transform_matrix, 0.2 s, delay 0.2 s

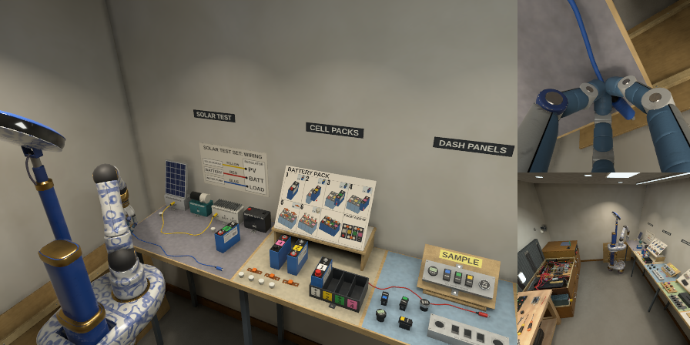R 339 289 52, 0 -1 -100, -49 87 0, 0, tips 0 -6 147, 9 5 148, -7 3 147. Base. Camera -690 -1102 1114, 78 45 -44, 48 -88 -6
matrix: -0.871 -0.491 -0.005 0.339 -0.491 0.871 -0.005 0.289 0.007 -0.002 -1.000 0.052; gripper: 0.000; thumb: 0.000 -0.006 0.147; index: 0.009 0.005 0.148; middle: -0.007 0.003 0.147
base: 0.000 0.000 0.000

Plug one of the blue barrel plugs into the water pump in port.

matrix: -0.959 -0.283 0.035 0.369 -0.283 0.959 -0.012 0.263 -0.030 -0.021 -0.999 0.094; thumb: 0.000 0.004 0.142; index: -0.006 -0.003 0.139; middle: 0.006 -0.004 0.139
